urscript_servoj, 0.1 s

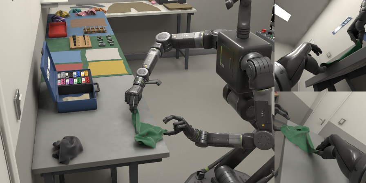R joints 84 31 -106 84 -10 4 93, 572 16 904, 27 46 -85, 43 73 53, 0, tips 16 43 125, 24 51 126, 5 44 124, -10 43 56, -22 42 51. L joints -4 21 -34 96 -129 -63 131, 444 176 882, 99 14 -1, -1 0 -100, 52, tips 15 -14 124, 24 -81 126, 6 -80 126, -10 -40 66, -21 -39 60. Torso joints 289. Base. Camera 872 1624 1808, -18 -88 -44, -98 20 -1
servoj([1.4719, 0.5474, -1.8458, 1.4731, -0.1740, 0.0743, 1.6254]) # right
rq_move(255) # right
set_thumb([0.016, 0.043, 0.125]) # right
set_index([0.024, 0.051, 0.126]) # right
set_middle([0.005, 0.044, 0.124]) # right
set_ring([-0.010, 0.043, 0.056]) # right
set_little([-0.022, 0.042, 0.051]) # right
servoj([-0.0646, 0.3604, -0.6017, 1.6704, -2.2454, -1.0916, 2.2940]) # left
rq_move(117) # left
set_thumb([0.015, -0.014, 0.124]) # left
set_index([0.024, -0.081, 0.126]) # left
set_middle([0.006, -0.080, 0.126]) # left
set_ring([-0.010, -0.040, 0.066]) # left
set_little([-0.021, -0.039, 0.060]) # left
set_torso([0.289])
set_base([0.000, 0.000, 0.0000])

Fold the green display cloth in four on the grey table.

set_thumb([0.017, 0.063, 0.116]) # right
set_index([0.020, 0.038, 0.121]) # right
set_middle([0.005, 0.038, 0.121]) # right
servoj([-0.0588, 0.3579, -0.6038, 1.6591, -2.2460, -1.0957, 2.2996]) # left
rq_move(138) # left
set_thumb([0.015, -0.018, 0.124]) # left
set_index([0.024, -0.076, 0.126]) # left
set_middle([0.006, -0.076, 0.125]) # left
set_base([0.000, 0.000, -0.0001])
